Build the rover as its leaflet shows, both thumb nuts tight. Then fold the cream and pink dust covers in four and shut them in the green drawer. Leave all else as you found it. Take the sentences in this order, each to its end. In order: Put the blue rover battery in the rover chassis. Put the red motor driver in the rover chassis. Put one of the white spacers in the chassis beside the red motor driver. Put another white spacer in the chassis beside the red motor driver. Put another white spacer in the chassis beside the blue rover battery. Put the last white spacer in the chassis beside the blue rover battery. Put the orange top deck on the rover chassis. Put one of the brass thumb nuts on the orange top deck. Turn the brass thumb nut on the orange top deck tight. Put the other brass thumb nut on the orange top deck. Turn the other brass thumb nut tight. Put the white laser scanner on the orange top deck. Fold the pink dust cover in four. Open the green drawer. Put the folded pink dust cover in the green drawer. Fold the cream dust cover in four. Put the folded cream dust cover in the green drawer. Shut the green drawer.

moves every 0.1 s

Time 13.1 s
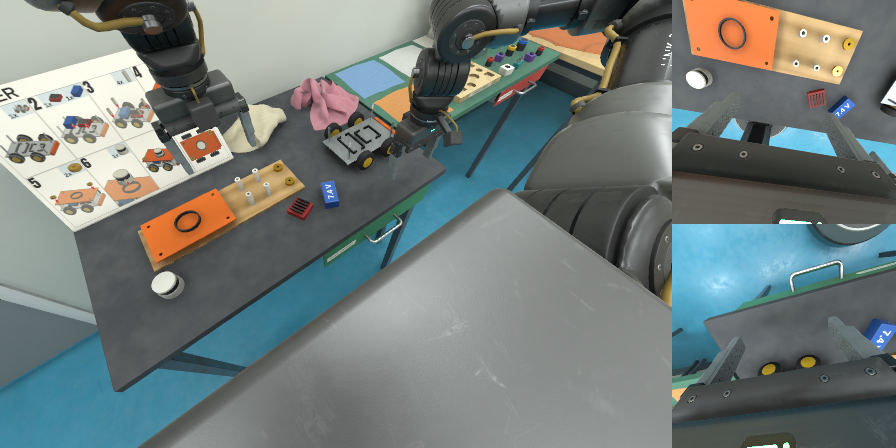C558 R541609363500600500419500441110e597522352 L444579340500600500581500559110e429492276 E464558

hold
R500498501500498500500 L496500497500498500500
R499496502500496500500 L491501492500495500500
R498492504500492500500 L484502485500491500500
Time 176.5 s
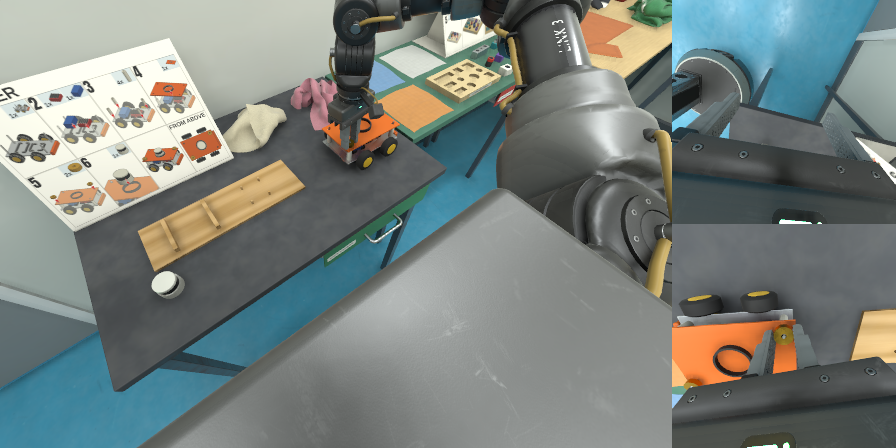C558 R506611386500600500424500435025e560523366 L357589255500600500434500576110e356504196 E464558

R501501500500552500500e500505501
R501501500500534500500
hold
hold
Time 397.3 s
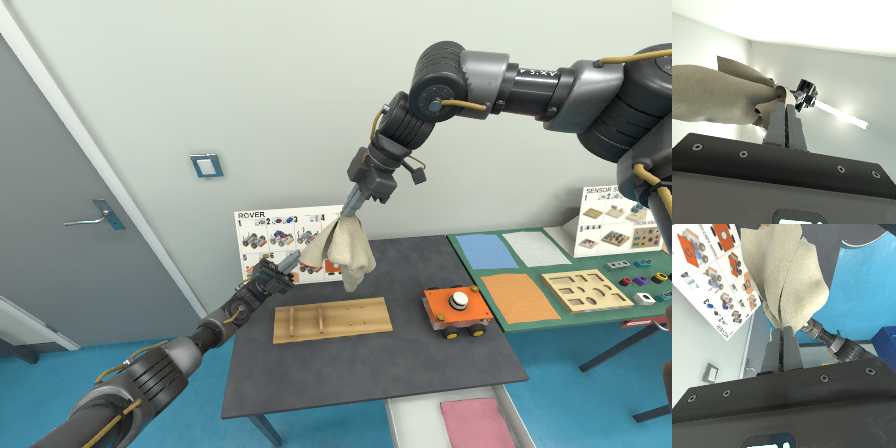C542 R503586357457590500521510403003e586520325 L474624362573435521435424495001e415623285 E495542

hold
hold
hold
hold
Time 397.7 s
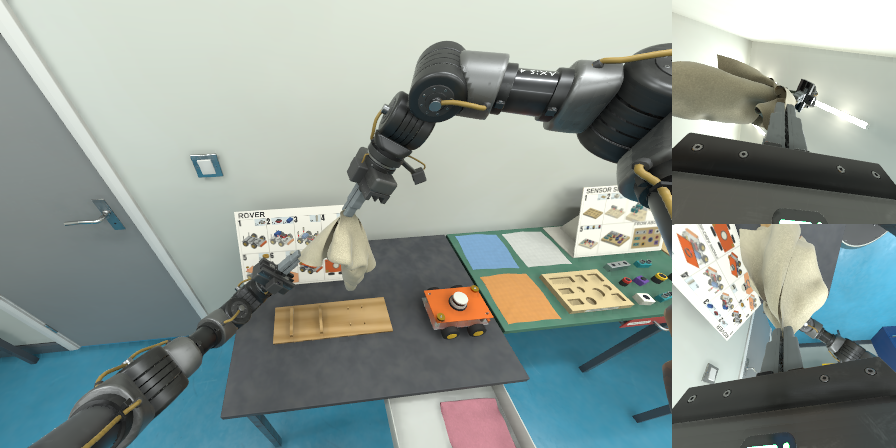C542 R503586357457590500521510403003e586520325 L474624362573435521435424495001e415623285 E495542

hold
hold
hold
hold
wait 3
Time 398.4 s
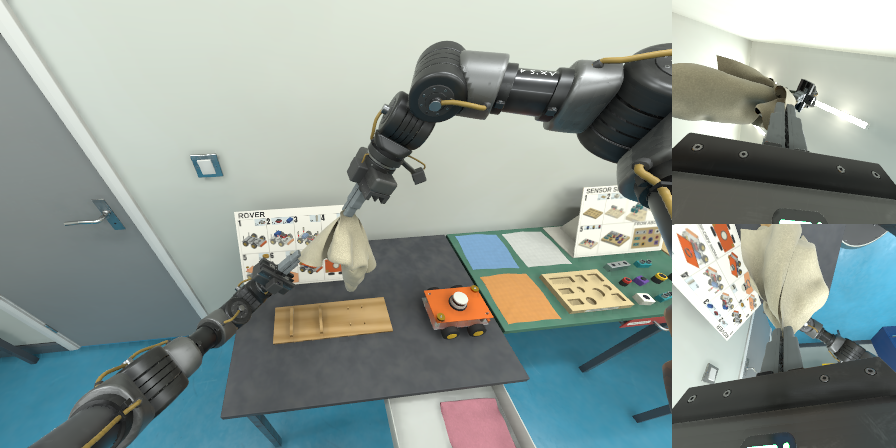C542 R503586357457590500521510403003e586520325 L474624362573435521435424495001e415623285 E495542

hold
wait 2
L499501500500500501500
L498502500500500502500
L497503500499499503500
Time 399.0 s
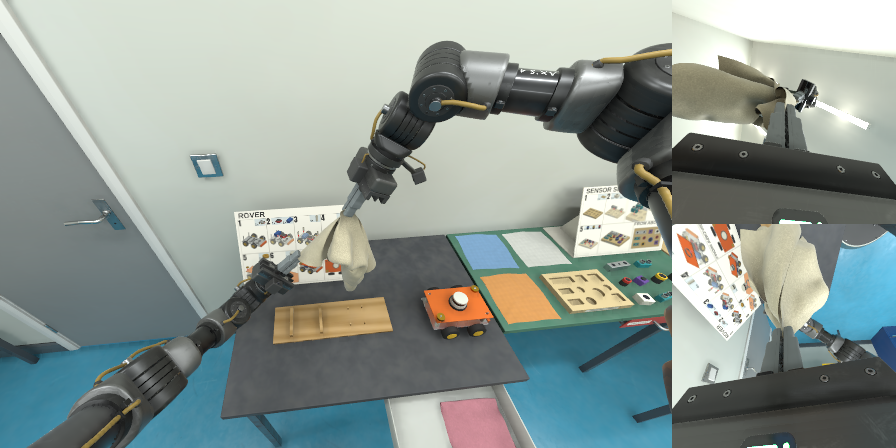C542 R503586357457590500521510403003e586520325 L474625362574436521436424495001e414623285 E495542

L497504500499499503500
L496506500499500504500
L496505500500500504500
L496505500500499504500
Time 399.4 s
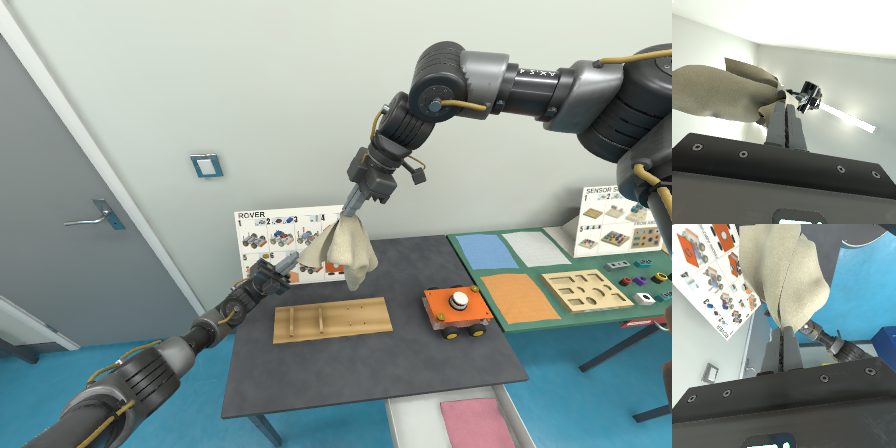C542 R503586357457590500521510403003e586520325 L473626363577440522439421495001e411622285 E495542

L496505500499499504500
L497504500499500503500
L498503500499500502500
hold
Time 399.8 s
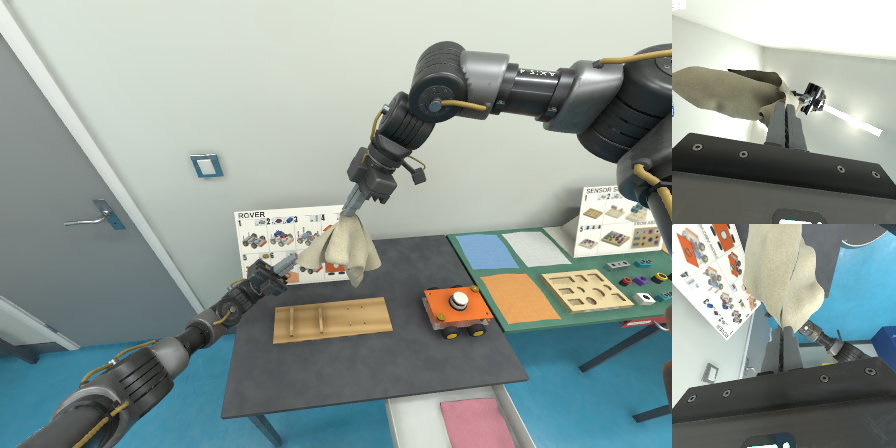C542 R503586357457590500521510403002e586520325 L472628363579443524443418496001e409622284 E495542

L499501500500500501500
hold
hold
hold
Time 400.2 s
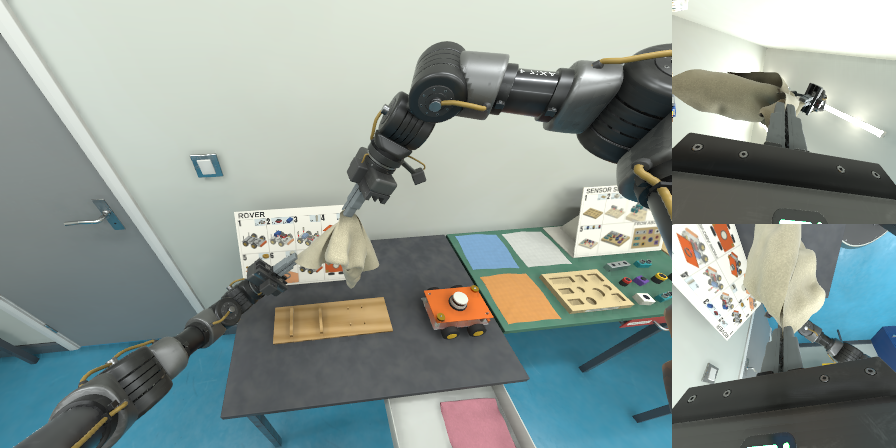C542 R503586357457590500521510403002e586520325 L472628363579444523443418496001e408622284 E495542

hold
hold
hold
hold
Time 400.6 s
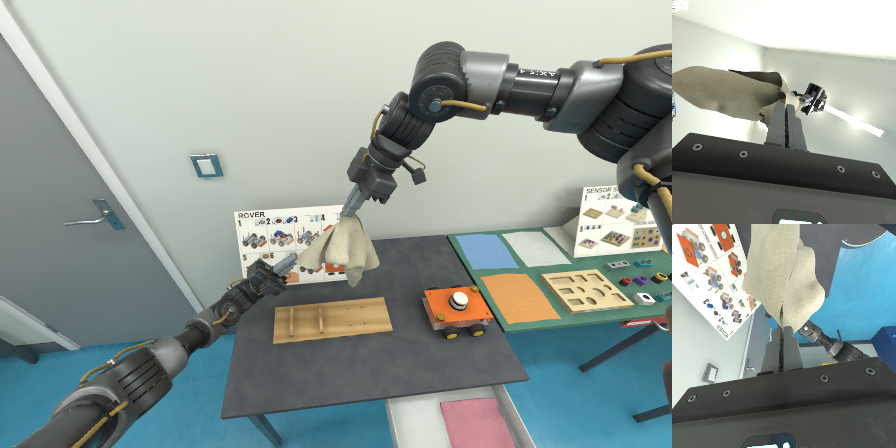C542 R503586357457590500521510403002e586520325 L472628363579444523443418496001e408622284 E495542

hold
hold
hold
hold
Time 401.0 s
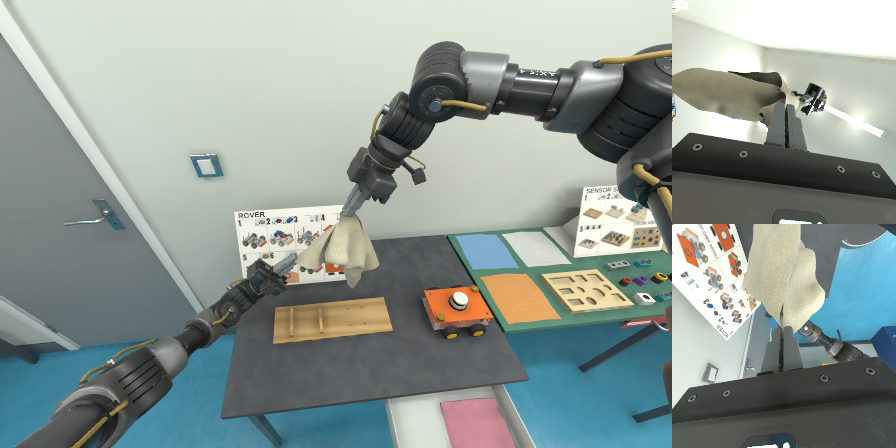C542 R503586357457590500521510403002e586520325 L472628363579444523443418496001e408622284 E495542

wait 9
R500499500500500500509
hold
hold
hold
hold
hold
L499502500
L498503500
L497504500
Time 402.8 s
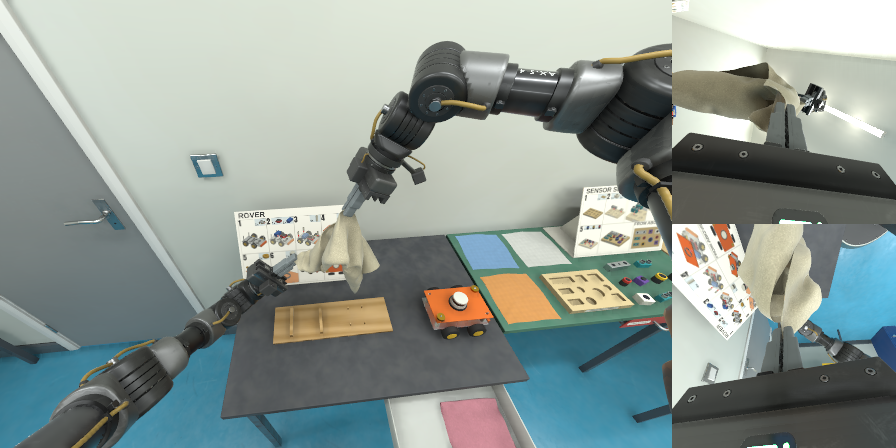C542 R503585358456590500521510403002e586520325 L471629363579444524443418496001e409622284 E495542

L497504500
L496504501
L497504501
L498503500
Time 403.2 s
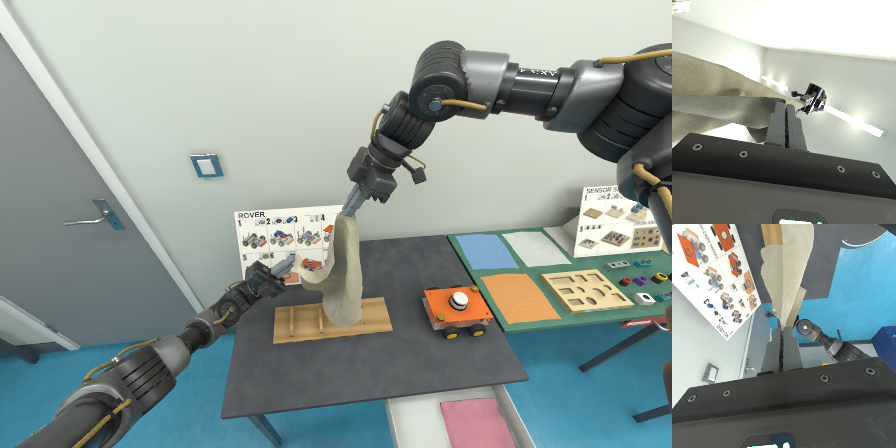C542 R503585358457590500521510403002e586520325 L469630363579444524443418496001e410622285 E495542

L498503500
hold
hold
hold
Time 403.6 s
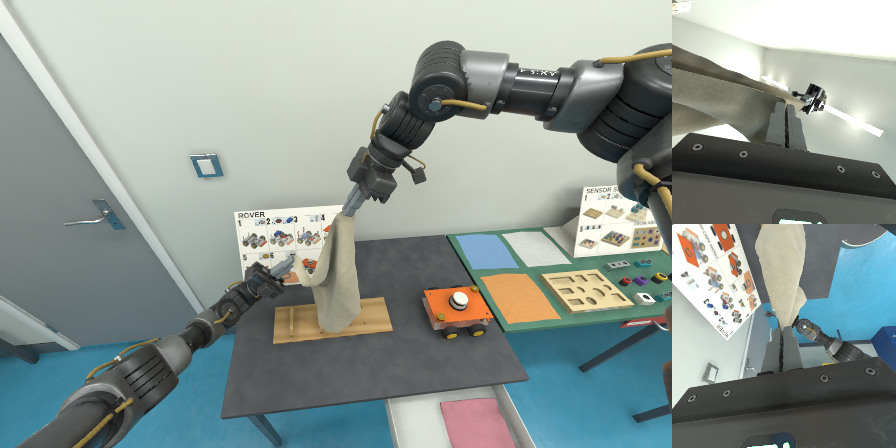C542 R503585357457590500521510403002e586520325 L469631363579444524443418496001e411621285 E495542

hold
hold
hold
hold
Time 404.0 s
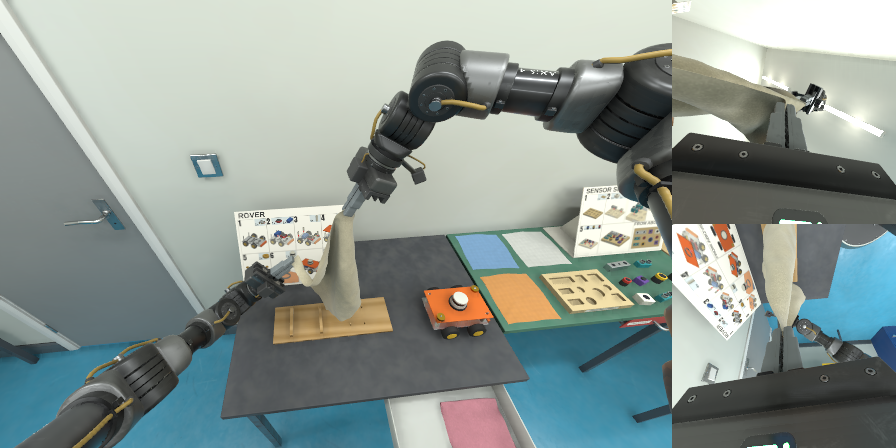C542 R503585357457590500521510403002e586520325 L469631363579444524443418496001e411621285 E495542

hold
hold
hold
hold
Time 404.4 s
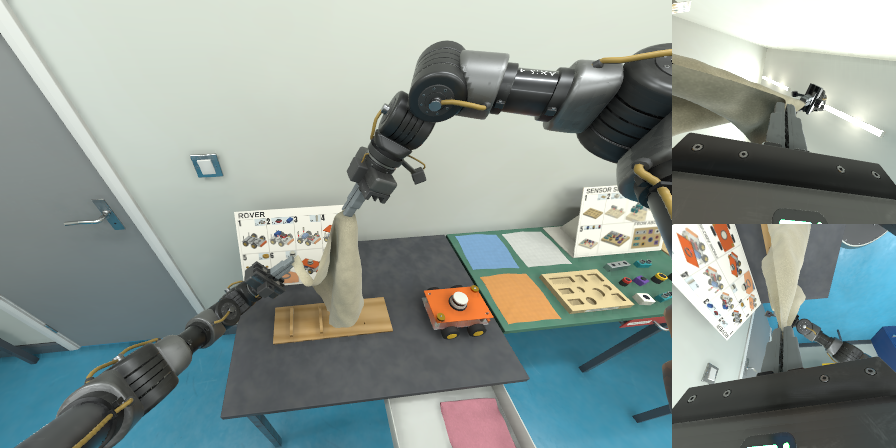C542 R503585357457590500521510403002e586520325 L469631363579444524443418496001e411621285 E495542

hold
hold
hold
hold
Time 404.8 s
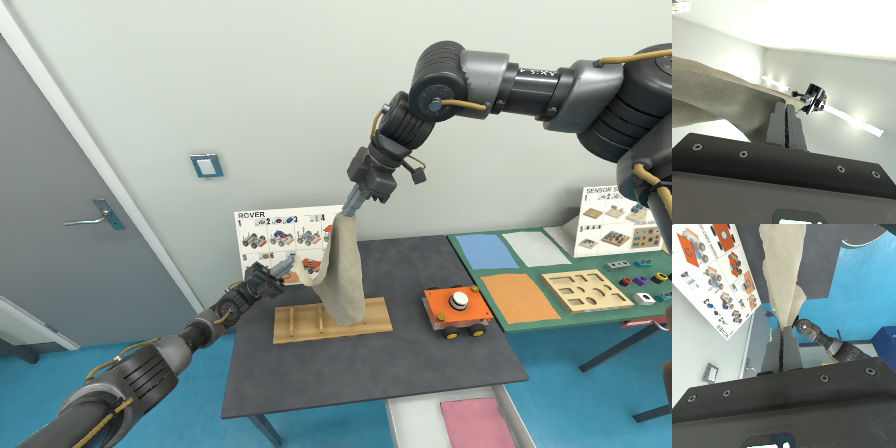C542 R503585357457590500521510403002e586520325 L469631363579444524443418496001e411621285 E495542

hold
hold
hold
hold
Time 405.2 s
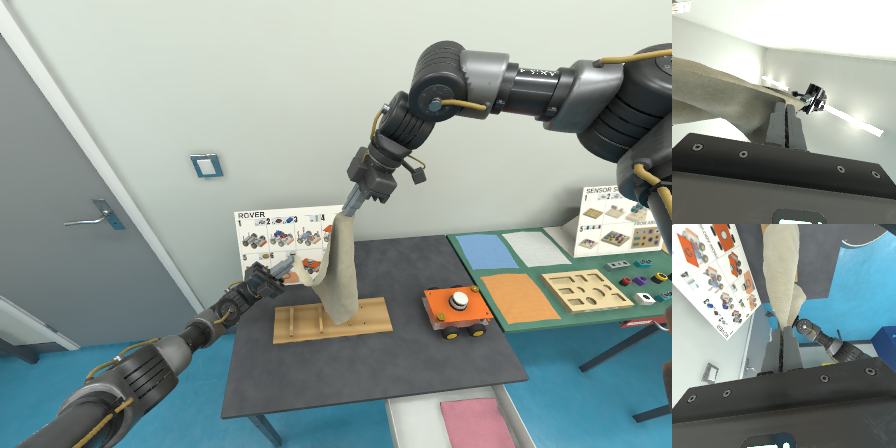C542 R503585357457590500521510403002e586520325 L469631363579444524443418496001e411621285 E495542

hold
hold
hold
hold
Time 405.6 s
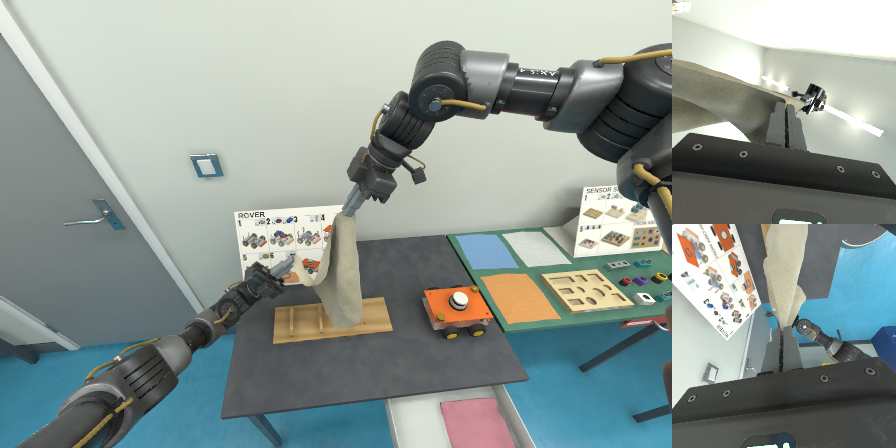C542 R503585357457590500521510403002e586520325 L469631363579444524443418496001e411621285 E495542

hold
hold
hold
hold
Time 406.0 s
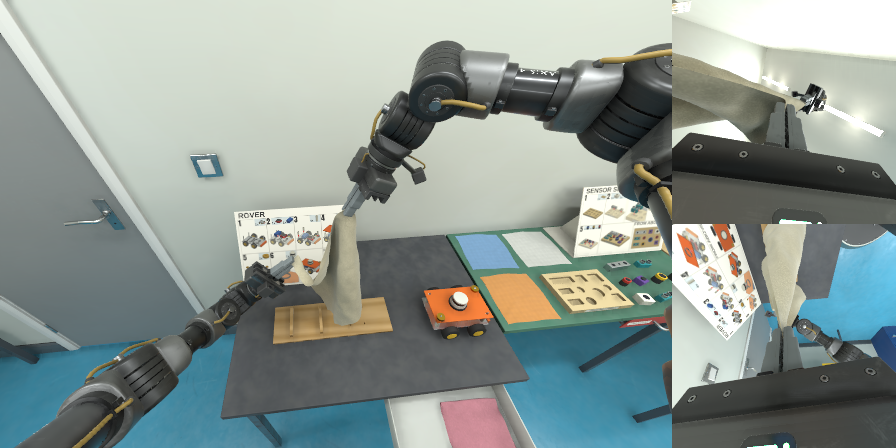C542 R503585357457590500521510403002e586520325 L469631363579444524443418496001e411621285 E495542

hold
hold
hold
hold
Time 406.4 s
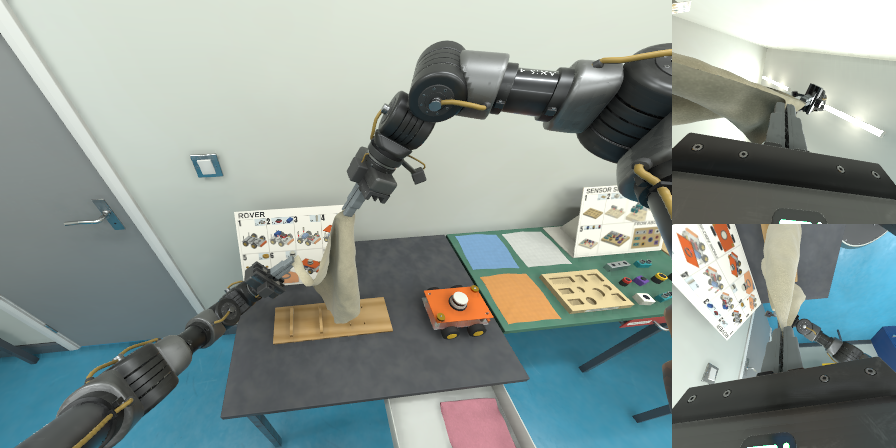C542 R503585357457590500521510403002e586520325 L469631363579444524443418496001e411621285 E495542

hold
hold
hold
hold
